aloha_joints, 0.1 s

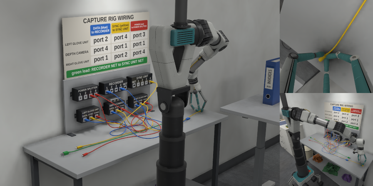R joints 60 70 -104 67 79 -53 -2, 398 -750 8, -10 -25 -96, 98 14 -14, 4, tips 0 -13 197, 2 4 195, -6 4 196. Torso joints 486. Base. Camera -1193 1428 843, 68 -69 -26, -71 -70 1
[1.052, 1.230, -1.810, 1.171, 1.377, -0.933, -0.039, 0.02, 0.000, -0.013, 0.197, 0.002, 0.004, 0.195, -0.006, 0.004, 0.196, 0.486, 0.000, 0.000, 0.000]

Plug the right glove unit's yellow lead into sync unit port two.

[1.081, 1.242, -1.838, 1.191, 1.382, -0.935, -0.035, 0.20, 0.000, 0.015, 0.186, -0.023, -0.014, 0.180, 0.025, -0.015, 0.178, 0.487, 0.000, 0.000, 0.000]
